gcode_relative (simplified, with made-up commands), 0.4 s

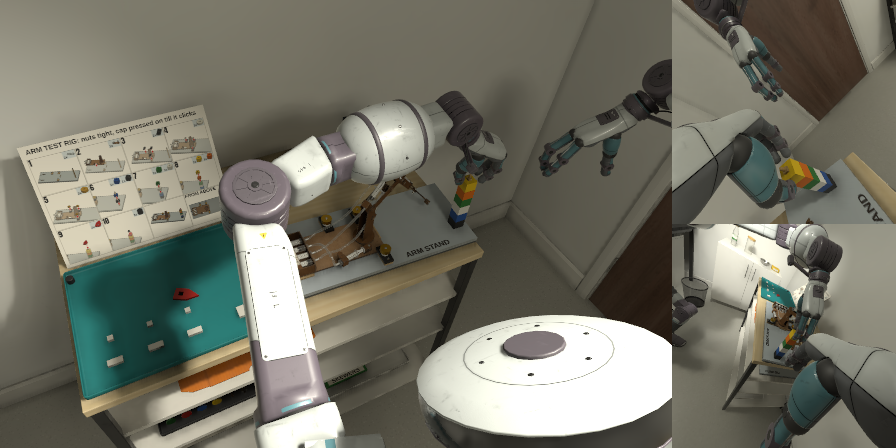R 805 -449 222, 0 1 -100, 9 100 1, 119, tips 21 -14 152, 30 130 154, 6 130 155. L 825 -201 194, 23 7 -97, -28 96 0, 38, tips 21 -29 153, 33 -87 155, 9 -87 155. Base. Camera -36 240 1015, 66 -9 -75, -10 -99 4

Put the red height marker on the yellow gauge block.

T2 G91 G1 X-7.3 Y35.0 Z40.3 A0.0 B0.0 C0.0 S38.3
T2 M100 (index) 0.0 -1.2 0.0
